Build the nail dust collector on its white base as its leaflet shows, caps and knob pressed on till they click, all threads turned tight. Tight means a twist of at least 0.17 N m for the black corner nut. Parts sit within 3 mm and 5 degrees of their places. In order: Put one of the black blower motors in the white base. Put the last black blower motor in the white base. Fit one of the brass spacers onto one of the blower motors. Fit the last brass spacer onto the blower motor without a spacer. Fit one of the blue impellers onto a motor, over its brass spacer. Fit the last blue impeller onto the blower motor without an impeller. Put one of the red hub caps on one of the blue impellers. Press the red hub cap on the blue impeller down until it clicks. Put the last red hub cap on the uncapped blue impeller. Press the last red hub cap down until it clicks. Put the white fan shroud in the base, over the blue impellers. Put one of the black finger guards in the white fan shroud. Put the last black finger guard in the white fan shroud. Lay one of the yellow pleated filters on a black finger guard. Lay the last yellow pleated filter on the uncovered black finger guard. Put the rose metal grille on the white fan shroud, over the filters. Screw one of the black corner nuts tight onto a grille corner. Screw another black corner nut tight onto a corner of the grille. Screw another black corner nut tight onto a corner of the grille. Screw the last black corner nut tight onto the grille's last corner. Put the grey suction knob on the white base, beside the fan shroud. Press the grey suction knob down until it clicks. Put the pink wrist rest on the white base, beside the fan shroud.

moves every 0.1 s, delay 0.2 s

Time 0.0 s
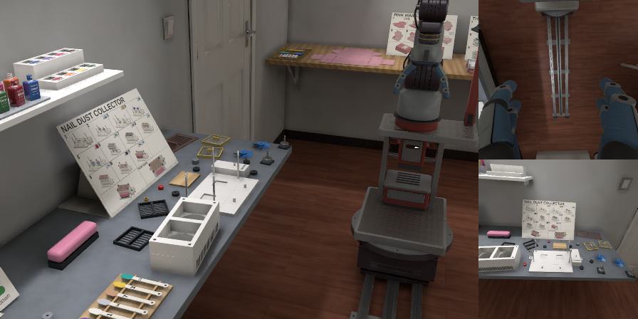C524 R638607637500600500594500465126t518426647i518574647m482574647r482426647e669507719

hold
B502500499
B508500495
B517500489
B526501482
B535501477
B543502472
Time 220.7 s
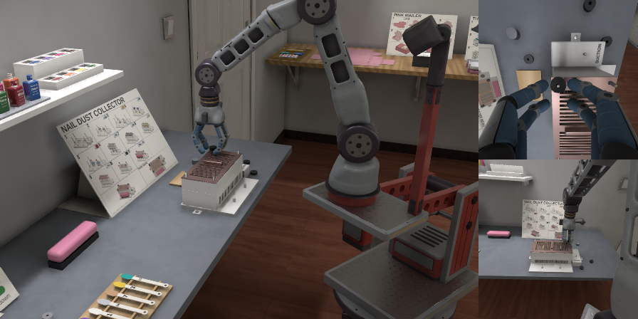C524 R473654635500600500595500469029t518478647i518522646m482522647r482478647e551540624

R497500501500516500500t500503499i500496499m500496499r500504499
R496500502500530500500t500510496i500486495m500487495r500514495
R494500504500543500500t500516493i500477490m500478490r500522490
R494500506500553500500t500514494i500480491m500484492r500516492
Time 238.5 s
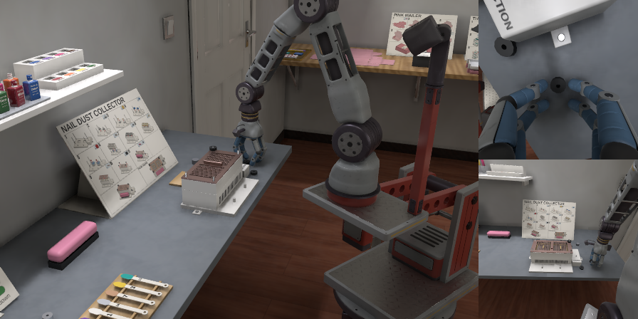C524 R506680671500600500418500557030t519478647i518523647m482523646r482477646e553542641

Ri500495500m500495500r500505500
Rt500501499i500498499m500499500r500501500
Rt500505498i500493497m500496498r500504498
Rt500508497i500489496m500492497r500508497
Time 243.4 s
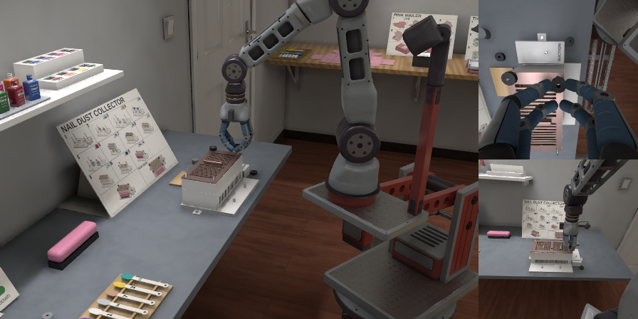C524 R494649627501600500595500470019t519483647i518518647m482509644r482492643e572535620

R500503500
R500503500
R500504500
R500504500
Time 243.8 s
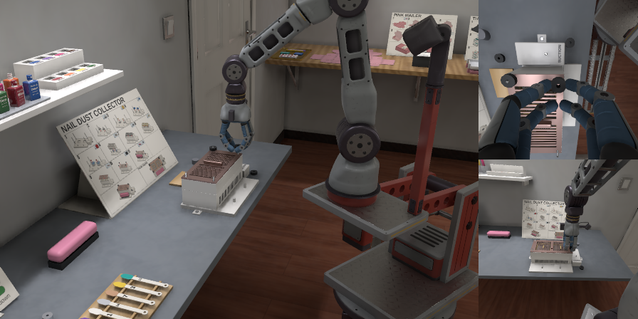C524 R494650628501600500595500470019t519483647i518518647m482509644r482492643e572535620

R500504500
R500504500
R500505500
R500505500
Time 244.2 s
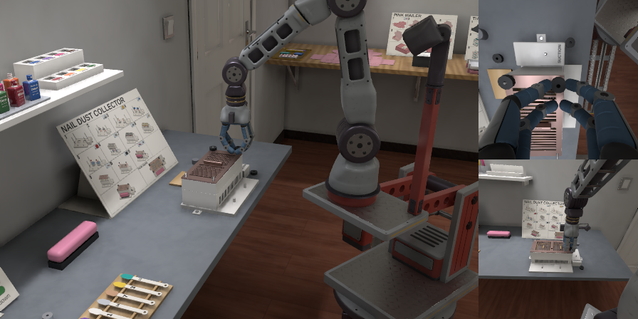C524 R494652628501600500595500470019t519483647i518518647m482509644r482492643e571535620

R500505500
R500504500
R500503500
hold
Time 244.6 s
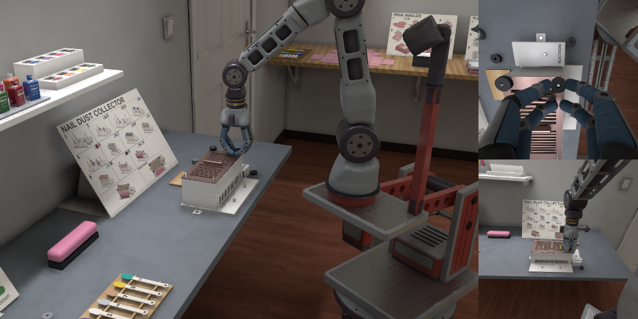C524 R494654628501600500595500470019t519483647i518518647m482509644r482492643e569535620

hold
R500500500
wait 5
R498500501500513500500
R496500502500529500500
R494501504500545500500
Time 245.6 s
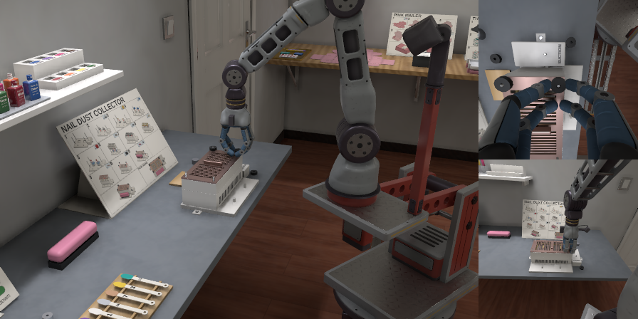C524 R494654628501600500595500469019t519483646i518518647m482509644r482492643e569535620

R494501505500554500500
R494500507500559500500
R496500508500560500500
R498501509501560500500
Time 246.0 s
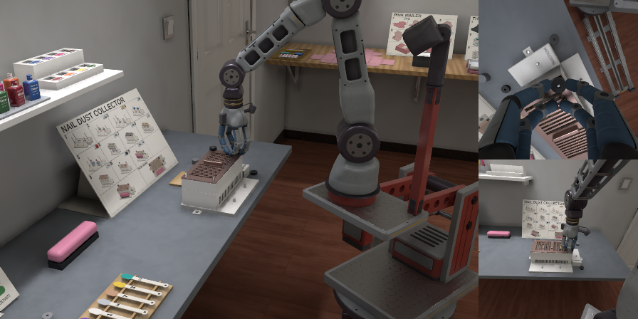C524 R492654629501600500558500419019t519483646i518518647m482509644r482492643e567536621

R499501509501560500500
R501500509501560500500
R503500508500560500500
R504500507501560500500
